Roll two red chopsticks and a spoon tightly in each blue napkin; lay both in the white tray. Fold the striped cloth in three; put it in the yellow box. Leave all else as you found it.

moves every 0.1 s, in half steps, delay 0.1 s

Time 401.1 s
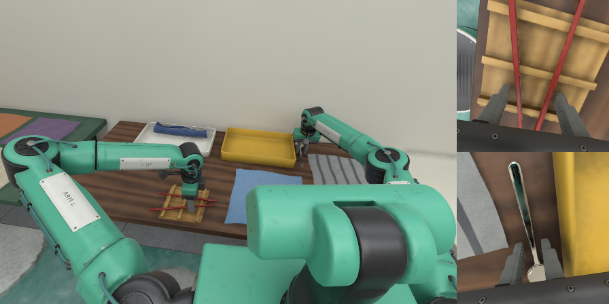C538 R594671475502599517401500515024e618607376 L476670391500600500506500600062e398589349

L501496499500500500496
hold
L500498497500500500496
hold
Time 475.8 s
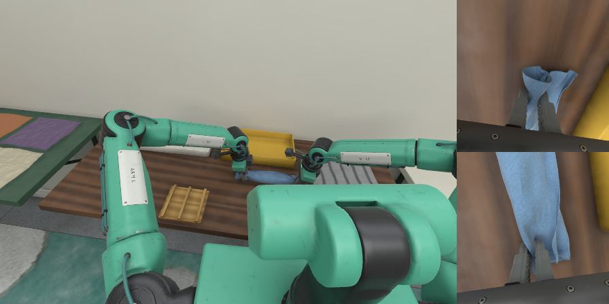C538 R576671421483596521518482597008e652581355 L525671429523596513518482597014e437586377

hold
R500498500500500500496
R500498500500500500512
R500500503503500500500e494498503 L500500500500500500497
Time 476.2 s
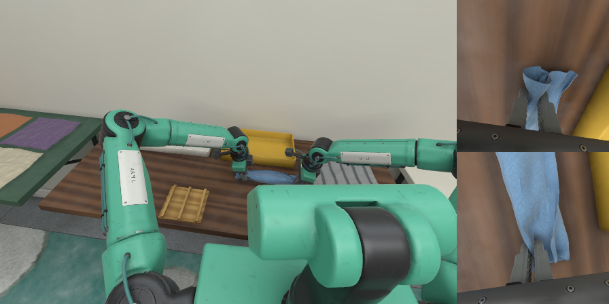C538 R576671421483596521517482597006e652581355 L525671429523596513518482597014e437586377

R501498507503500500519 L499500499500500500496
R503498511503500500500
R503498511501500499514
R503498514
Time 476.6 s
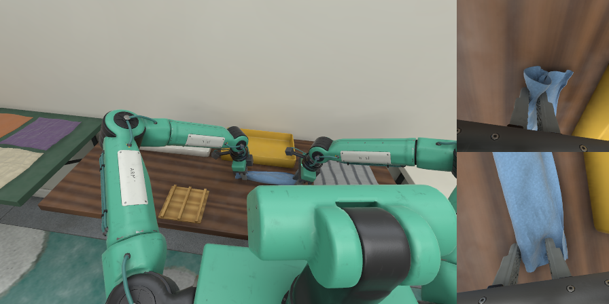C538 R576670423483596522517481597044e651581355 L525671429523596513518482597011e437586377

R501500513500500500514
R501496513
R500496508503500500514
R500494508503500500500
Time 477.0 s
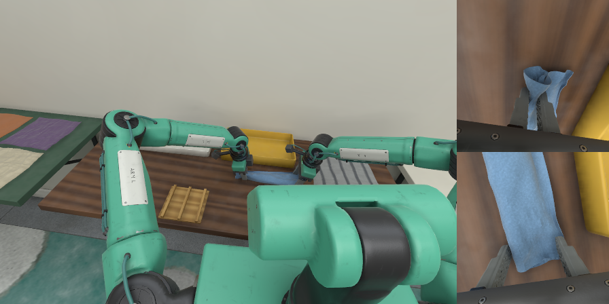C538 R577669426483596522517481597072e651581356 L525671429523596513518482597011e437586377

R500492506
R500492506
hold
hold
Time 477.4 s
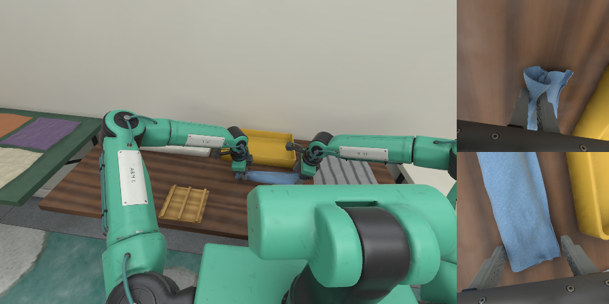C538 R577668427483596522517481597077e650581356 L525671429523596513518482597011e437586377

R499500496490496501495
R496500493479492501500
R494502494475490503497
R494500494476488504500
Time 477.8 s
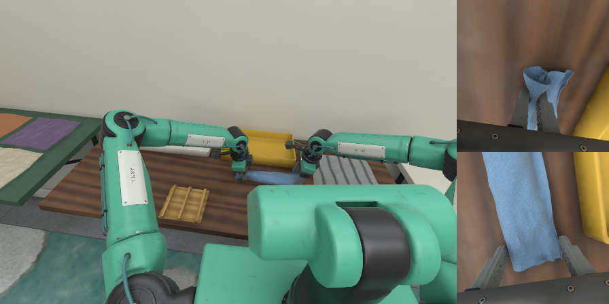C538 R576669427481598512514491599068e649584357 L525671429523596513518482597011e437586377

R497504494
R499510496496498501500
R500512497
R499510499500500500495
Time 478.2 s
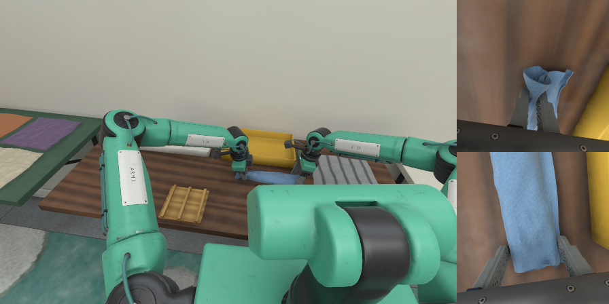C538 R576671426479598502509500600068e648588360 L525671429523596513518482597011e437586377

hold
R499502496501500499495
R500502494
R500502494500500500495
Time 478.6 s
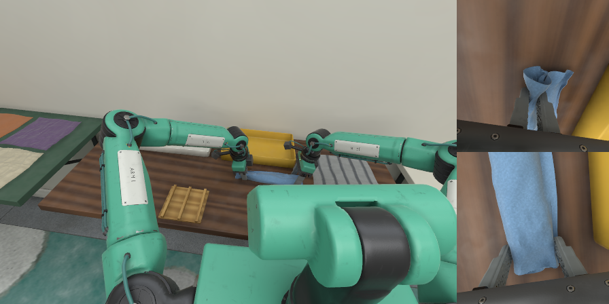C538 R576671426480598503509499600059e648588360 L525671429523596513518482597011e437586377

R500502494
R499502493499500501495
R499502493
R500502494499500499495
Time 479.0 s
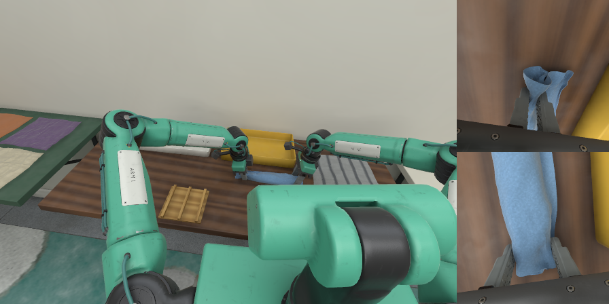C538 R576671425479598503509499600049e649588360 L525671429523596513518482597011e437586377

R500502494
R500502494500500500495
R500502494
R501502496497500500495
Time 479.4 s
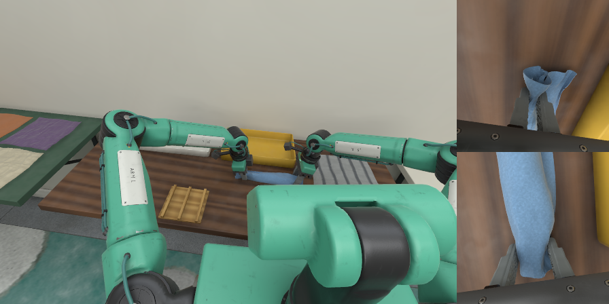C538 R576671425479598503509499600039e649588359 L525671429523596513518482597011e437586377

hold
R500502497500502500495
hold
R500502497499500499496
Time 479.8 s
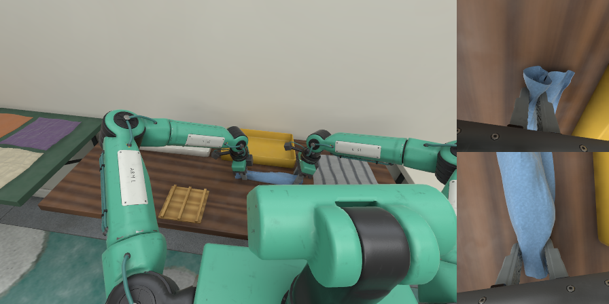C538 R576671424479598503510499600030e649588359 L525671429523596513518482597011e437586377

hold
hold
hold
hold
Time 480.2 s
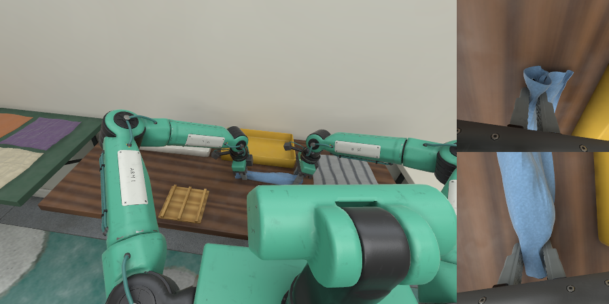C538 R576671424480598502509500600026e649588360 L525671429523596514518482597011e437586377

R500502497500500500497
R500502497500500500496
hold
R500502497500500500497
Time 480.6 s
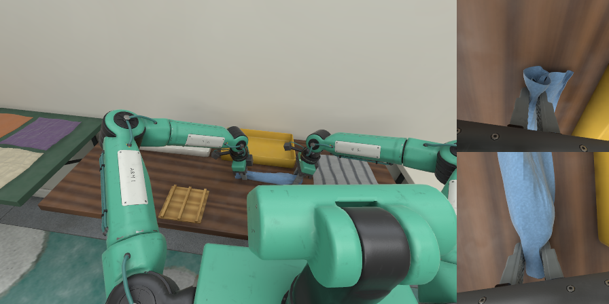C538 R576671424480598503509499600023e649588359 L525671429523596514518482597011e437586377

hold
R500502497499500501497
hold
hold
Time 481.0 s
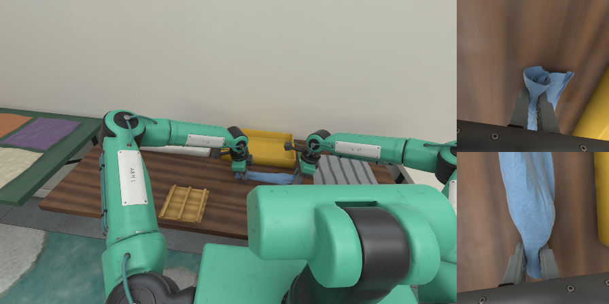C538 R576671424479598502509500600018e649588359 L525671429523596514518482597011e437586377

R500502497500502500497
Re493498504
R500502497499500499500
hold
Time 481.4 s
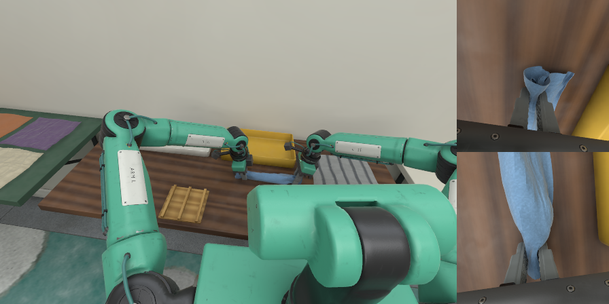C538 R575671424479598503510499600015e649587359 L525671429523596513518482597011e437586377

hold
R501502499500500500500
hold
L501500499500500500511
L501500501
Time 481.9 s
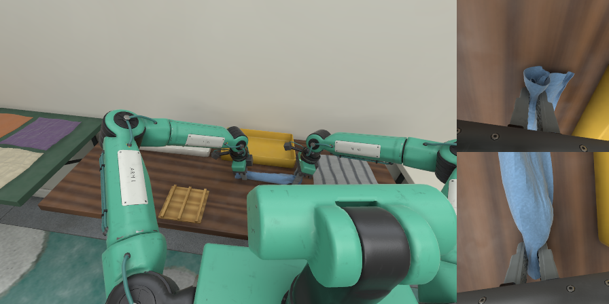C538 R576671424479598502509500600015e648587359 L525671429523596514518482597012e437586377

R501502496500500500497 L500498506503498500515
R501502496500500500496 L501496507
L503498506501498499514
L503496506
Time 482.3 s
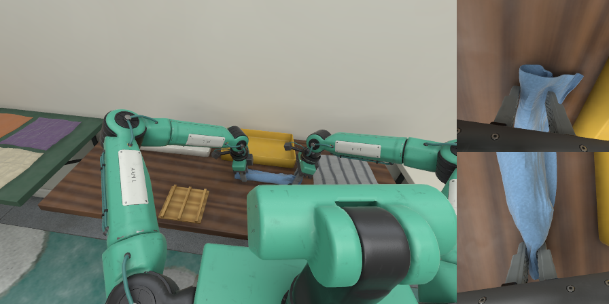C538 R576671424479598502509500600013e649587359 L525671431523596515516481597046e437586377

L501496504500500500514
L501494504499500501500
L500494503494500500512
L501494504490500501500
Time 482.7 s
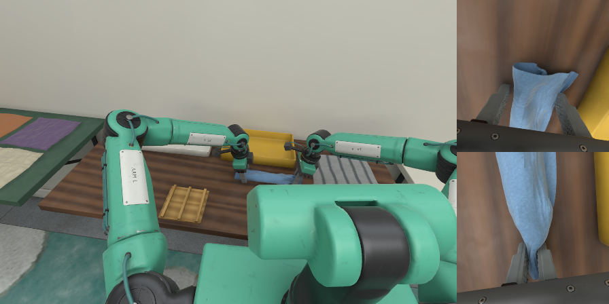C538 R576671424479598502509500600013e649587359 L525670432523596513516483597074e438586378

L500494506486500503500
L501494501489500503500
hold
hold
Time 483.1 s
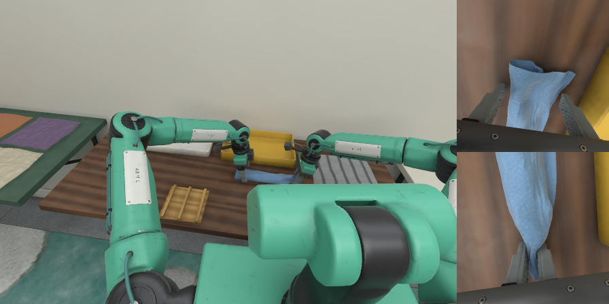C538 R576671424479598502509500600013e649587359 L526669433522597505516491598076e440588379

hold
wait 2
L499502496490500501496
L497504494482500501500
L497508494487500501496
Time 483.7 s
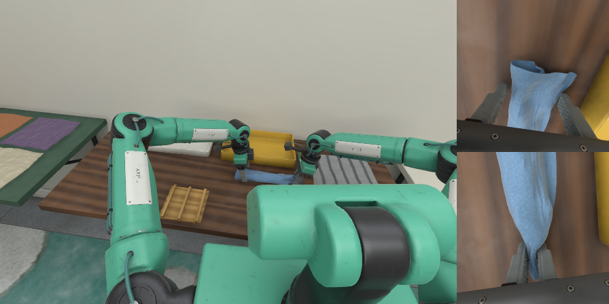C538 R576671424479598502509500600013e649587359 L525670432521598500516496599072e441589379

L497508497
L499508499
L499510499500500500496
L500508497
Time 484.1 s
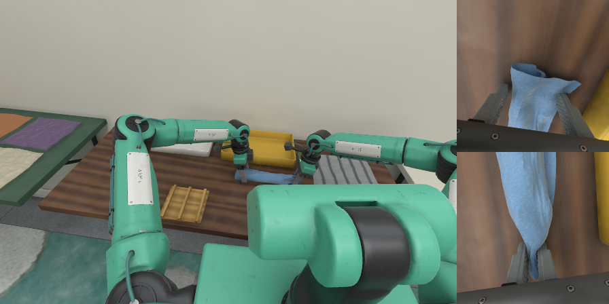C538 R576671424479598502509500600013e649587359 L525672432521598497517500599064e442591380

L500500494500500500496
hold
L499500493499500501496
L499500493
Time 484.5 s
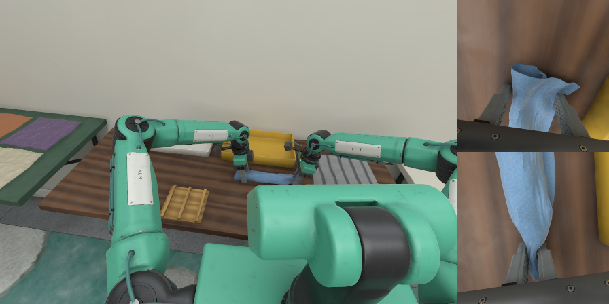C538 R576671424479598502509500600013e649587359 L525672432521598497517499599057e442591380

L499500493500500500496
L499502493
L500500494500500500496
L500500494
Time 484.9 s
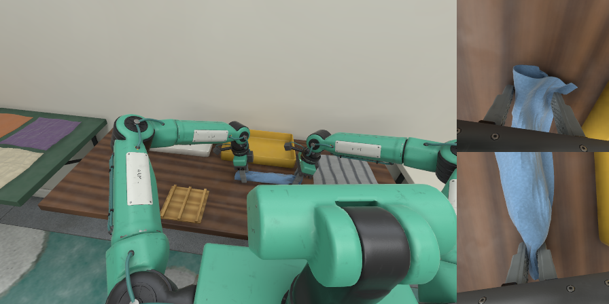C538 R576671424479598502509500600013e649587359 L525672431521598497517499599049e441591380

L500500494497500500496
L499500496
L499502496500500500496
hold
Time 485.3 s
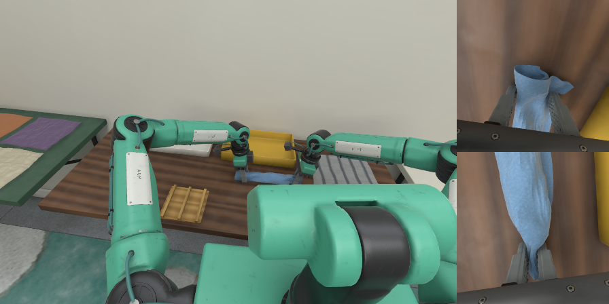C538 R576671424479598502509500600013e649587359 L525672430521598497517500599041e441591380

L500500497500500500496
hold
L499500499499500501496
hold
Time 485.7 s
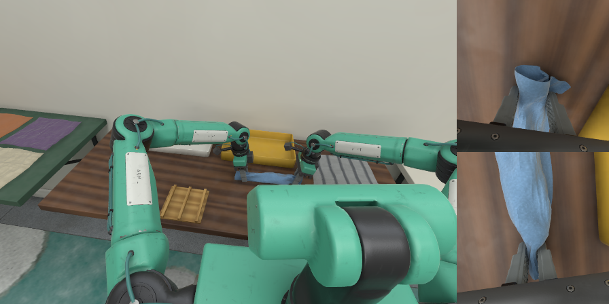C538 R576671424479598502509500600013e649587359 L525672430521598497516499599033e441591380

L500502497500500500496
hold
L500500497500500500497
hold
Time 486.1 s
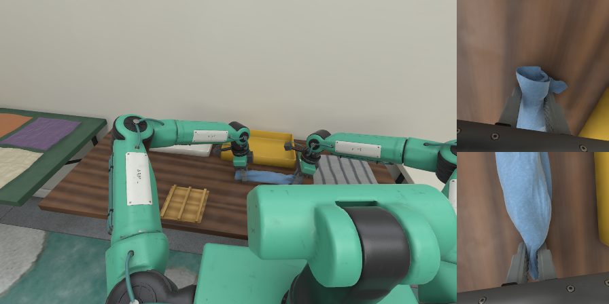C538 R576671424479598502509500600012e649587359 L525672430520598497516499599027e441591380

L500500497499500499497
hold
L499502499500500500497
hold
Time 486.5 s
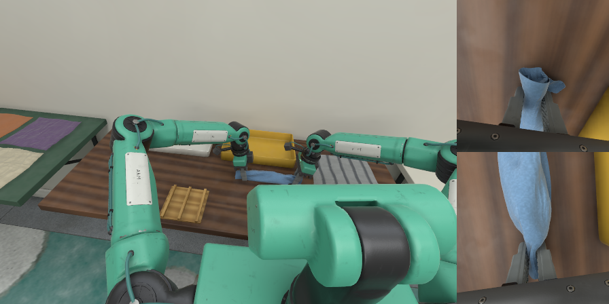C538 R576671424479598502509500600012e649587359 L525672430521598497516500599021e441591380

L500500497499500501497
hold
L500502497500500500500
Le507498501
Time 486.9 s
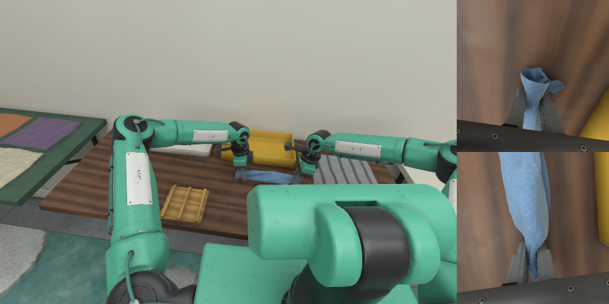C538 R576671424479598502509500600012e649587359 L525672430520598497516500599019e441591380

hold
hold
hold
R501494499 L499494499
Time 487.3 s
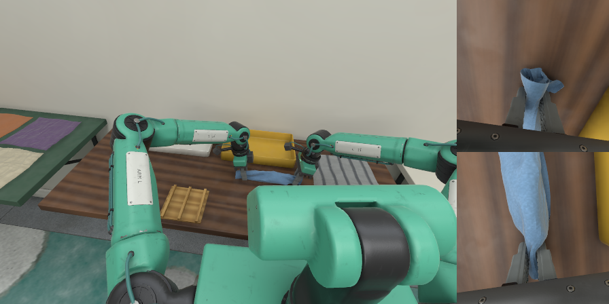C538 R576671424479598502509500600012e649587359 L525672430521598497516500599019e442590380

R501486499 L499484499
R500478497 L499476499500500500497
R500472497 L500470497500500500496
R499468499 L500468497500500500509
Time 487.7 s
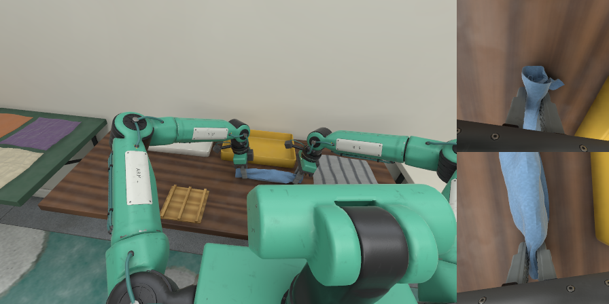C538 R576668424479598502509500600012e649586359 L525669430520598496516500599018e441589379

R499466499 L499468499
R499466499 L500466500
R500468497 L501466499
R501470499 L501468496
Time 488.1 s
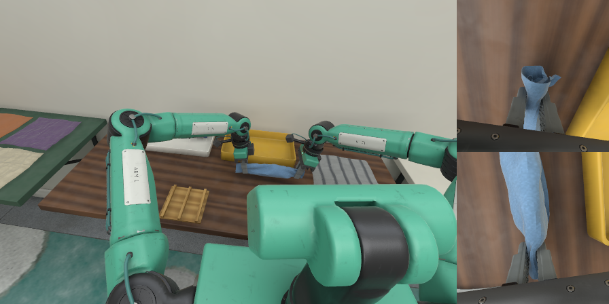C538 R576661424479598502509500600012e649584357 L525662430520598497516500599018e441586378

R500470497 L500472497
R499474499 L499476499
R499480499 L499480499
R499488499 L500488497
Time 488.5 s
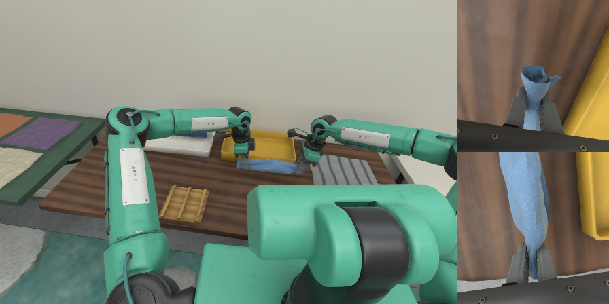C538 R576656424479598502509500600012e650581356 L525656430521598496516500599018e440583377

Re493492501
hold
hold
hold
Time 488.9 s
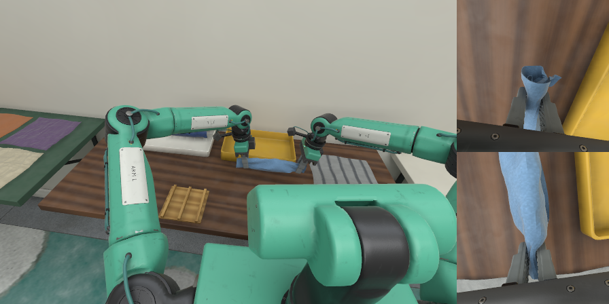C538 R576655424479598502509500600012e649579356 L525655430520598496516500599018e440583377

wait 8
B500501500
B500502500
B501503500
B501504500
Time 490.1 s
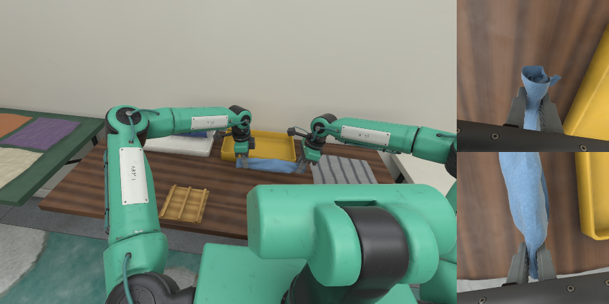C538 R575655424479598502509500600012e649580356 L525655430520598496516500599018e440583377

B501506500
B501507500
B502508500
B502509500
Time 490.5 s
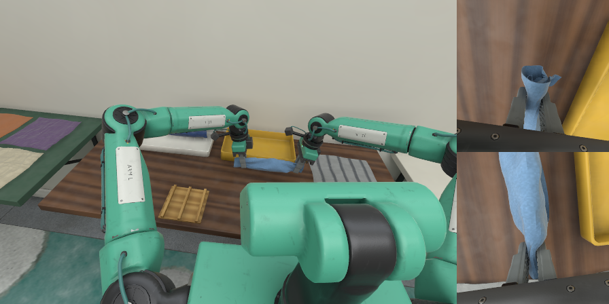C538 R573655425479598502509500600012e646580357 L522655431520598496516500599018e438583378

B502509500
B502509500
B502510500
B501510500
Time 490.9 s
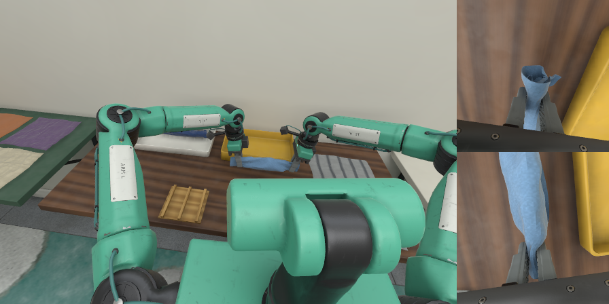C538 R569655426479598502509500600012e642580358 L518655432520598496516500599018e434583379

B501510500
B502510501
B502509500
B502508500
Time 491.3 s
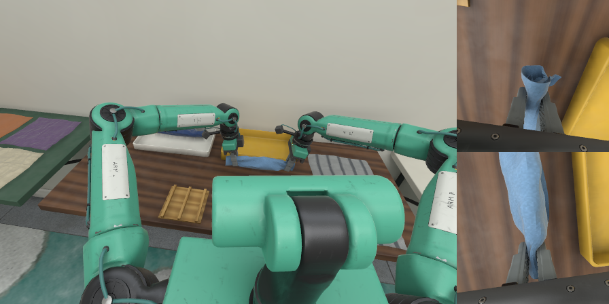C538 R564655427479598502509500600012e638580359 L514655433520598497516500599018e429583380

B501507500
B501507500
B501506500
B501504500
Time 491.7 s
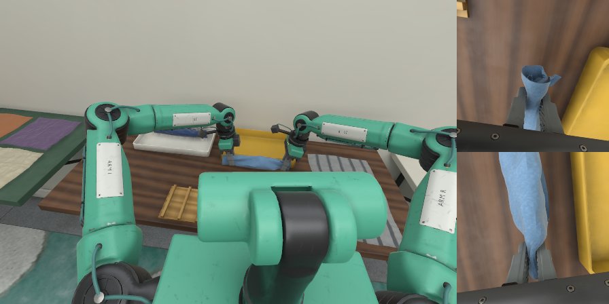C538 R561655428479598502509500600012e634580360 L511656434520598496516500599018e426583381

B500502500
hold
B500501500
B501502500
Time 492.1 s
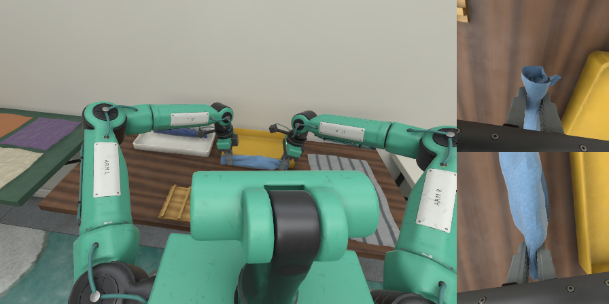C538 R560655428479598502509500600012e633580360 L509656434520598496516500599018e425583381

B501503500
B501504500
B501505500
B501506500
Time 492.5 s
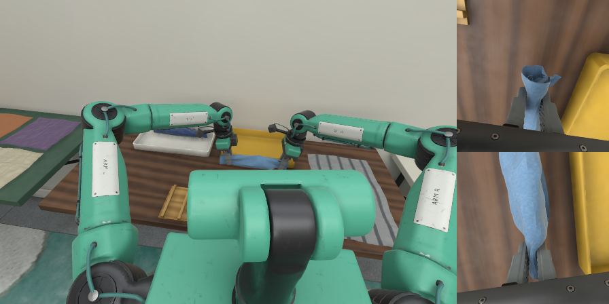C538 R559655429479598502509500600012e632580361 L508656435520598496516500599018e424583382

B501508500
B502509500
B502509500
B502509501
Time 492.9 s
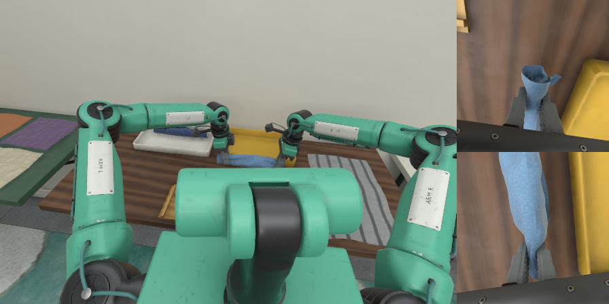C538 R556655430479598502509500600012e629580362 L505655435520598496516500599018e420583383

B502510501
B502510500
B501510500
B501510500
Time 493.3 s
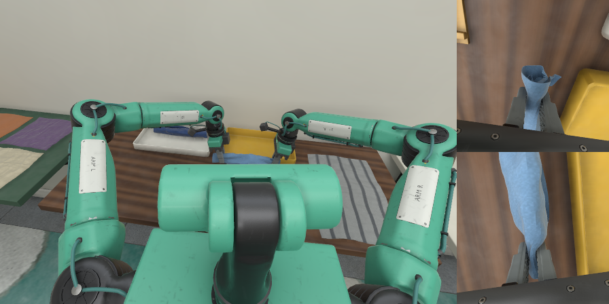C538 R551655431479598502509500600012e624580363 L500655437520598496516500599018e416583384

B502509500
B502508500
L500498500 B502508500
B501507500
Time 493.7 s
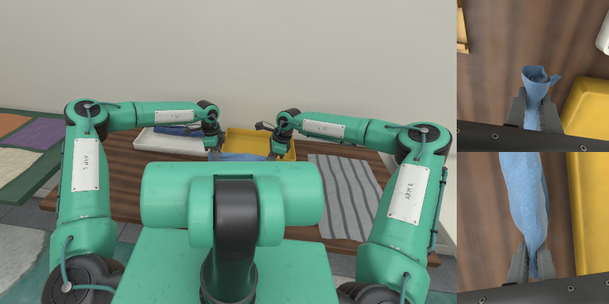C538 R547655432479598502509500600012e620580364 L496655438520598496516500599018e412583385

B501506500
B501504500
B501503500
hold
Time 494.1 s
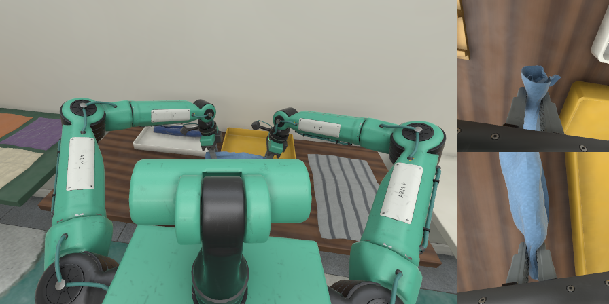C538 R544655433479598502509500600012e618579365 L494655438521598496516500599018e409583385

hold
B500501500
B500503500
B501504500
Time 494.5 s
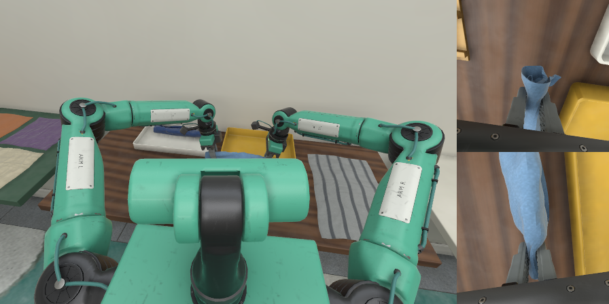C538 R544655433479598502509500600012e617580365 L493655438520598496516500599018e409583385

B501505500
B501506500
B501507500
B502508500
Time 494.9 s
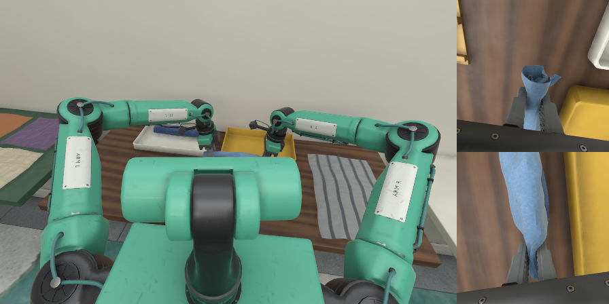C538 R542655433479598502509500600012e615580365 L491655439520598496516500599018e407583386

B502509500
B502510500
B501510500
B502510500
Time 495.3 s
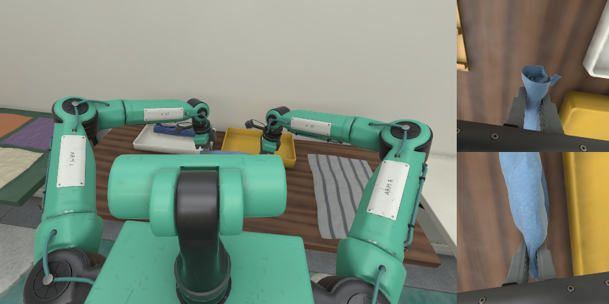C538 R538655434479598502509500600012e611580367 L487655440520598496516500599018e403583387

B502510500
B502510500
B501509501
B502508501
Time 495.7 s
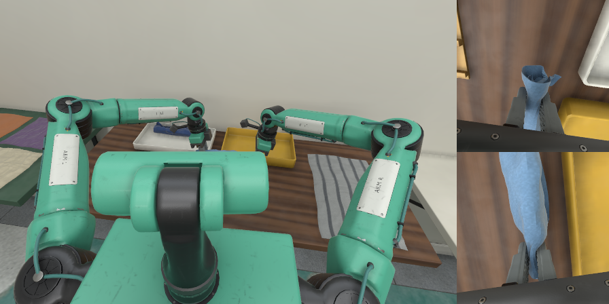C538 R533655436479598502509500600012e607580368 L483655441520598496516500599018e398583388

B502508500
B501507500
B501506500
B501504500
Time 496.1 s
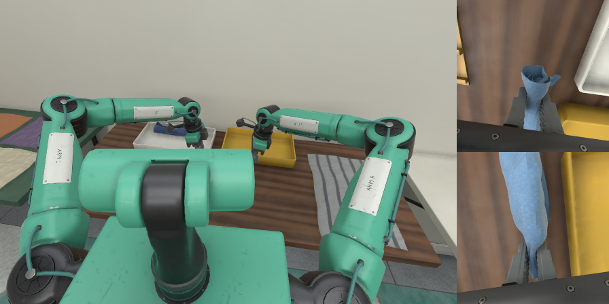C538 R530655437479598502509500600012e603580369 L479655442520598496516500599018e395583389

B500503500
hold
hold
B501501500
